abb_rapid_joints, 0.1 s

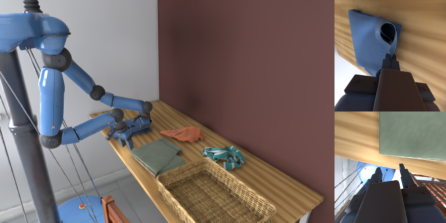R joints -3 -19 124 6 -90 -22, 363 -179 103, 23 11 -97, 43 -90 0, 51. L joints -26 34 44 -27 -92 29, 561 90 57, 0 50 -86, 1 -86 -50, 6. Torso joints 747. Base. Camera 16 -1286 805, 44 81 -39, 88 -48 0
T_ROB_R: MoveAbsJ [-2.7,-19.5,123.6,5.9,-90.3,-21.9], vmax, fine, tool0;
T_ROB_R: g_MoveTo 50.8;
T_ROB_L: MoveAbsJ [-26.3,34.0,44.3,-26.8,-92.5,28.9], vmax, fine, tool0;
T_ROB_L: g_MoveTo 5.9;
Set_torso [747.4];
Set_base [0.0,0.0,0.0];

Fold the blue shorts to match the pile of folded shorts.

T_ROB_L: MoveAbsJ [-26.8,35.7,39.0,-26.5,-89.2,30.9], vmax, fine, tool0;
T_ROB_L: g_MoveTo 7.1;
